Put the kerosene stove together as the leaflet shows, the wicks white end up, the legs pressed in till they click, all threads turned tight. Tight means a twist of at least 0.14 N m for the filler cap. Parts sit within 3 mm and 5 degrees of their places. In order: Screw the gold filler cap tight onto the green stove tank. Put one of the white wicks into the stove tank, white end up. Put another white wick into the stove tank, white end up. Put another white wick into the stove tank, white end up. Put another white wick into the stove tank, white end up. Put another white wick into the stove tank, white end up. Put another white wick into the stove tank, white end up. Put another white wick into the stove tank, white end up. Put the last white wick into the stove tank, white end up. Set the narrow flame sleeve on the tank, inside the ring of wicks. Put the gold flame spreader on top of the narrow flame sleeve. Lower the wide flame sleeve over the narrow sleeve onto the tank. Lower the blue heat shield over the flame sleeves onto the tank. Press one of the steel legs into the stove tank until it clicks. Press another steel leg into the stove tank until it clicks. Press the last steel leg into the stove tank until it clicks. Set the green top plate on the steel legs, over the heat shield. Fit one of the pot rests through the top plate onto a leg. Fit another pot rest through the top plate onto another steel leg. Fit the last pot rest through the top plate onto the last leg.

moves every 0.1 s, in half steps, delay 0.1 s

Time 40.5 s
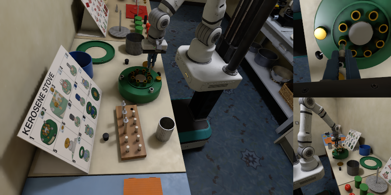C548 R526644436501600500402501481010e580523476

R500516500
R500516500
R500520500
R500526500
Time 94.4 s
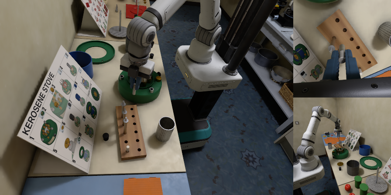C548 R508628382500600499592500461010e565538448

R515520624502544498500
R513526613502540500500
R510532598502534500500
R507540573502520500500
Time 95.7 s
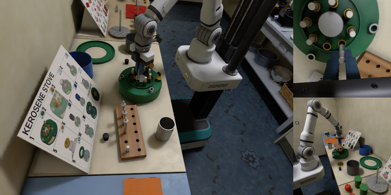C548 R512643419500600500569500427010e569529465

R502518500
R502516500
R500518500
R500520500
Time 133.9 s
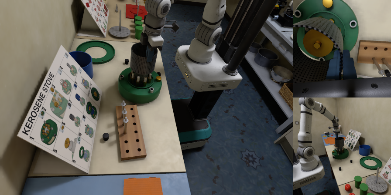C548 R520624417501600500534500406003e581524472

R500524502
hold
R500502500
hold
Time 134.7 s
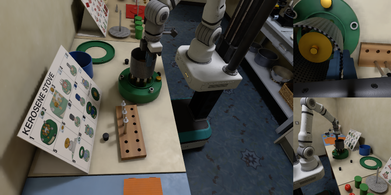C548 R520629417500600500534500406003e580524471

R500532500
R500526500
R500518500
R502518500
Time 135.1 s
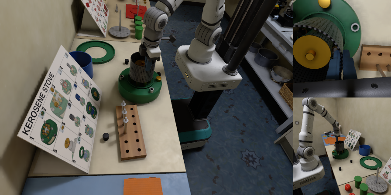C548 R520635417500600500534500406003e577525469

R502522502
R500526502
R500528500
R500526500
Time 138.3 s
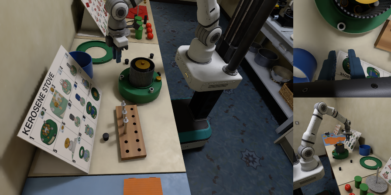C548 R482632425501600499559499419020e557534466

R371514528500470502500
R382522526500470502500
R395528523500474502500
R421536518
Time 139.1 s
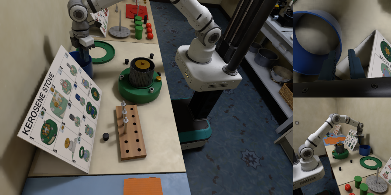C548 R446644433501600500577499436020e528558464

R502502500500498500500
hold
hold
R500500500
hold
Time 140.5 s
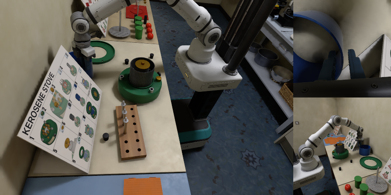C548 R446656433500600499577500436020e526562464

R500500500
R500500500500500500480
hold
hold
hold
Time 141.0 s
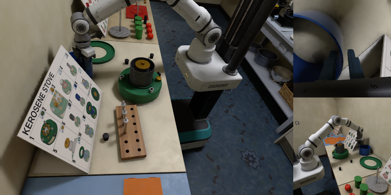C548 R446656433500600499577500436014e526562464

hold
hold
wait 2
R500486500
R500470500
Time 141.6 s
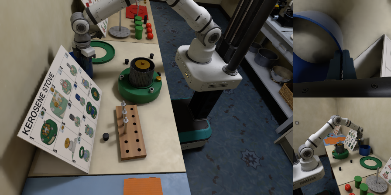C548 R446656434500600500577500436002e526562464

R500442500
R502416500
R515390497
R532380493
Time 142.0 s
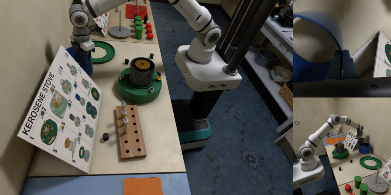C548 R446643433501600499577499436002e530556465

R560386488
R585404483
R608428480502500500500
R621446479
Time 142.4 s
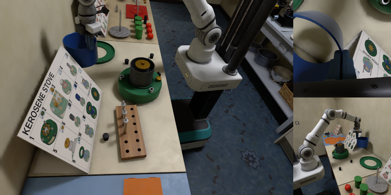C548 R460622431500600499577499436002e546541467

R628458476
R628462476
R628464476
R628464476
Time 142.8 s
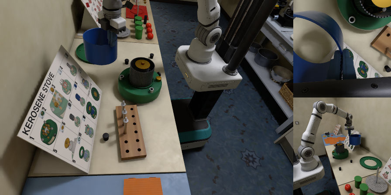C548 R483614427500600500577500436002e561531469

R628462476
R628464476
R621472479
R608484480
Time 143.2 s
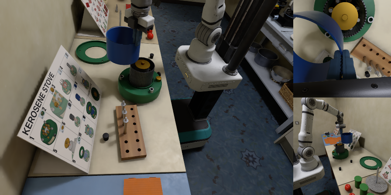C548 R509607422500600500577500436002e580523475

R587502484
R564518487
R536524493
R515522497
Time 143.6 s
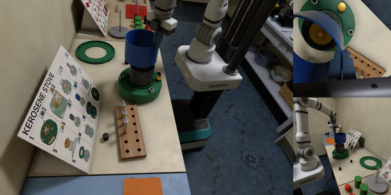C548 R528607418500600500577500436002e591521480

R504512499
hold
hold
hold
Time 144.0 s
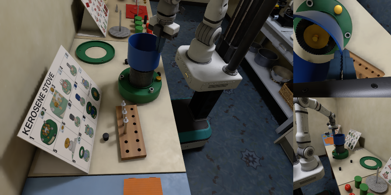C548 R530610418501600500577500436002e591521480

hold
R500510502
R501522504502500502500
R501536504
R501548504502500502500
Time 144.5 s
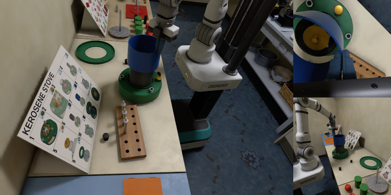C548 R530613419500600500577500436002e591521480

R499564504
R500576502
R500576500
R502564500
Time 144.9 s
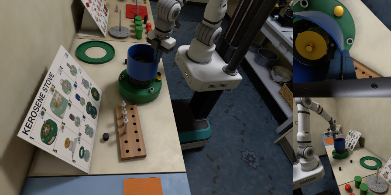C548 R529629419500600501577501436002e586522475

R502542502
R502526502
hold
R500502500
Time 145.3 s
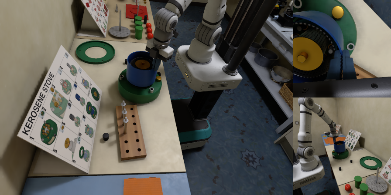C548 R530636419500600501577501436002e583523472

hold
hold
R498504500
R498510500
R498516500
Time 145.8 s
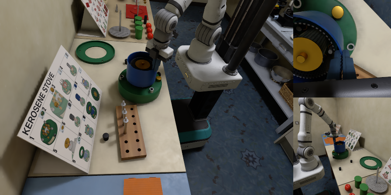C548 R529636419499600501577501436002e583523472

R500516500
R500516500
R500514500
hold
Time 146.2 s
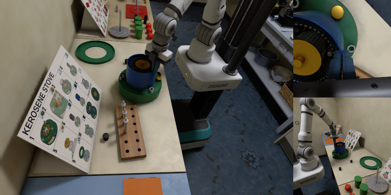C548 R529640419500600501577501436002e581524470

hold
R500504500500500500510
R502504500500500500506
hold
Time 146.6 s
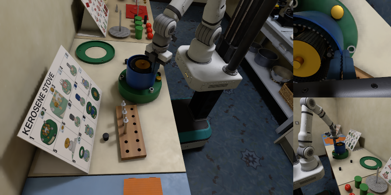C548 R529641419499600500577501436003e581524470

hold
hold
hold
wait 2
R500488500
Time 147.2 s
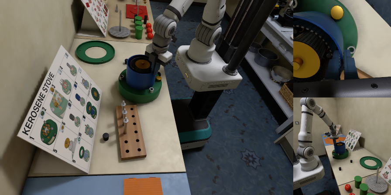C548 R529641419499600501577501436006e581524469

R500476498500500500512
R498466498
R493462492
R479460473500496500500
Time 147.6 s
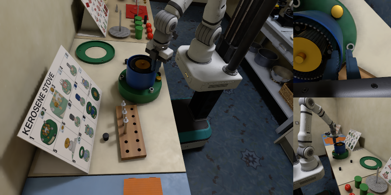C548 R529636418499600501577501436015e582523471

R460460447500492498500
R440474418500480498500
R427488401500470500500
R420500393498466500500
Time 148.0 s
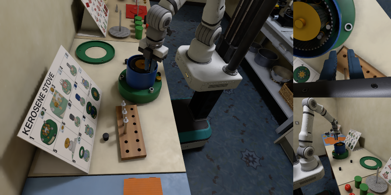C548 R518629403500600501584500446018e575528462

R420506393498466500500
R425514398498466500500
R435522409500470500500
R449532430500482502500
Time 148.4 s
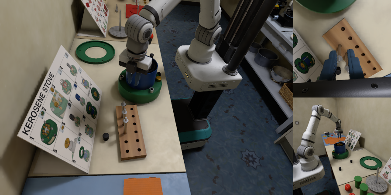C548 R503631382501600501595499468018e561541446

R465538452
R481534475
R492526490498500500500
R498514498
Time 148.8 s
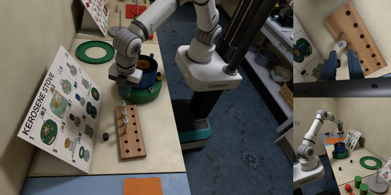C548 R498638376501600500596500470018e556548440

hold
hold
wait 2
R500512500
R500526500
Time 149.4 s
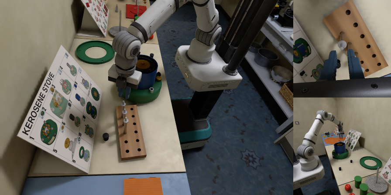C548 R498639375501600500596499470018e555548440

R500542500
R500548500
R502542500
R500530500
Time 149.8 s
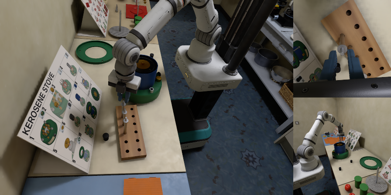C548 R498647375501600500595499470018e554551438

R500514500
hold
hold
R500498500500500500482
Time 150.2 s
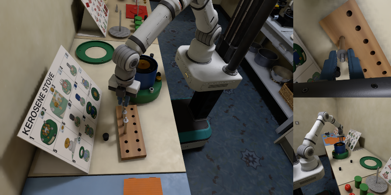C548 R498650375501600500595499470018e553551437

hold
hold
hold
hold
hold
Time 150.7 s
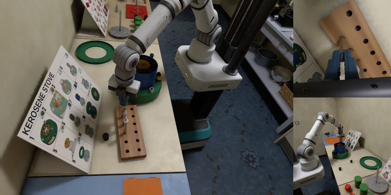C548 R498650375501600500595499470006e553551437

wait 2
R500488500
R500474500
R500456500
R502440500
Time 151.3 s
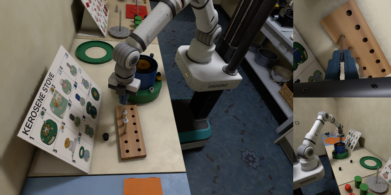C548 R498647375501600500596499470006e554551438

R502418502
R503398507
R508386522
R514384540
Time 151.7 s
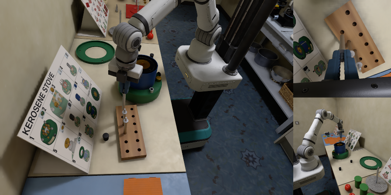C548 R498626377501600500596499470006e559544444

R524398569500504500500
R532414591500508500500
R539434606502510500500
R542448613502510500500
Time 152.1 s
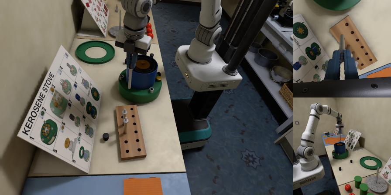C548 R503609391500600499594500467006e566534454

R543458615502508498500
R543458617500508498500
R544458620500510498500
R544460620502510500500
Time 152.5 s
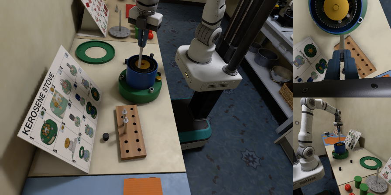C548 R512600415500600499592499461006e580524472

R544462620502508500500
R543468617502508500500
R538492608502508498500
R534522593502506498500
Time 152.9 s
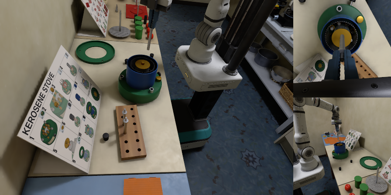C548 R521593440500600499590500455006e596519487

R523564566
R516594542500502500500
R508608520
R505604507
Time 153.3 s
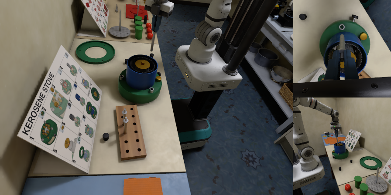C548 R526608452500600499588499453006e604519492

R502588502
R500570500
R500546500
R500528500
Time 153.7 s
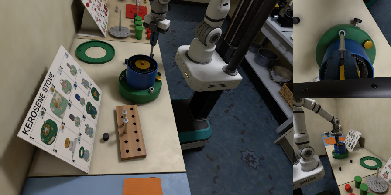C548 R526625452500600500588499453006e597519489

hold
hold
R500500500
R500500500
hold
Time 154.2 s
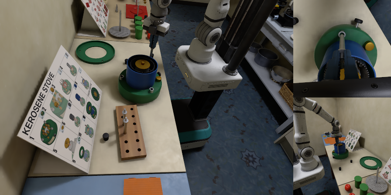C548 R526627452500600499588500453006e596519488

hold
R500506500
R498514500
R498518498
R500516500
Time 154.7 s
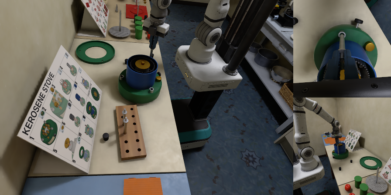C548 R525629452500600500588500453007e594520487

R502516500
R500516500
R500518500
R500520500
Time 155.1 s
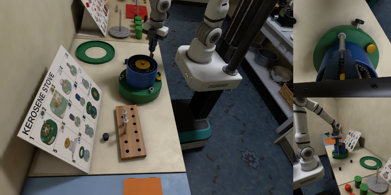C548 R526632452500600500588500453007e592520487

R500520500
R500520500
R500518500
R500524500
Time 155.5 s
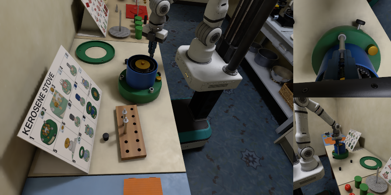C548 R525636452500600500588500453007e590520485

hold
hold
R502510500
R502500500
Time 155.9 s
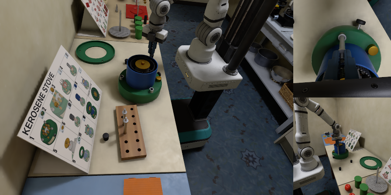C548 R525636452500600499588500453007e590520485

R500494500
R500490500
hold
hold
R500494500502500500511
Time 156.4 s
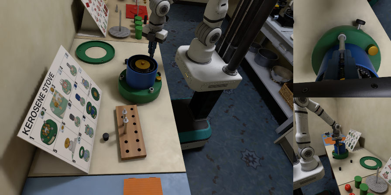C548 R525636452500600499588500453007e591520486

R500496500
R500498500
hold
hold
